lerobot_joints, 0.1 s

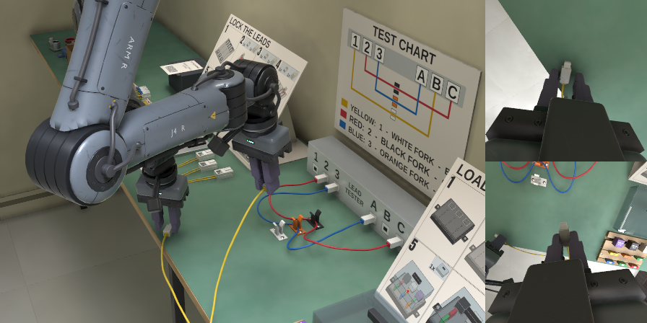R joints -34 22 -25 130 0 -81 4, 226 -156 209, 17 5 -98, 49 -87 4, 14. L joints -3 19 -88 88 27 -74 118, 81 35 28, 8 12 -99, 83 -56 0, 26. Torso joints 679. Base. Camera -166 -1064 829, 31 81 -50, 93 -36 0
{"right_j1.pos": -33.6, "right_j2.pos": 22.4, "right_j3.pos": -25.2, "right_j4.pos": 130.3, "right_j5.pos": 0.0, "right_j6.pos": -81.1, "right_j7.pos": 4.0, "right_grip.pos": 15, "left_j1.pos": -3.0, "left_j2.pos": 18.9, "left_j3.pos": -88.0, "left_j4.pos": 87.9, "left_j5.pos": 27.3, "left_j6.pos": -74.2, "left_j7.pos": 118.1, "left_grip.pos": 28, "t1.pos": 679.2, "forward.pos": 0.0, "left.pos": 0.0, "turn_left.pos": 0.0}

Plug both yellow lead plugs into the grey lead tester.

{"right_j1.pos": -33.6, "right_j2.pos": 22.4, "right_j3.pos": -25.2, "right_j4.pos": 130.3, "right_j5.pos": 0.0, "right_j6.pos": -81.1, "right_j7.pos": 4.1, "right_grip.pos": 0, "left_j1.pos": -3.9, "left_j2.pos": 18.0, "left_j3.pos": -86.7, "left_j4.pos": 85.3, "left_j5.pos": 26.4, "left_j6.pos": -72.1, "left_j7.pos": 118.0, "left_grip.pos": 28, "t1.pos": 679.2, "forward.pos": 0.2, "left.pos": 0.0, "turn_left.pos": 0.0}
